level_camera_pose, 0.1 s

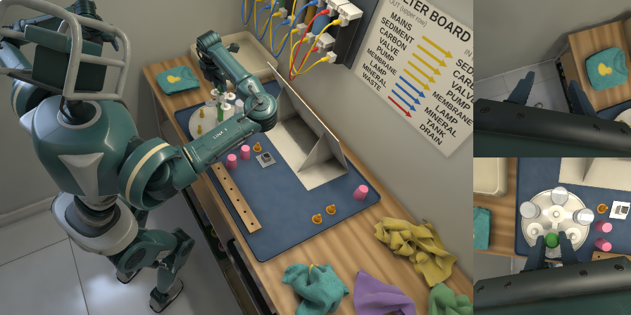R -11 799 916, 18 97 19, 74 -1 -67, 24. L -448 786 1095, 1 91 42, 100 0 -2, 59. Base. Camera 1877, 5 80 60, 100 -6 0
R497700479518597519574499433024 L388696524501591542600500498059 B500500500

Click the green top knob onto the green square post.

R497701479518597519574499433014
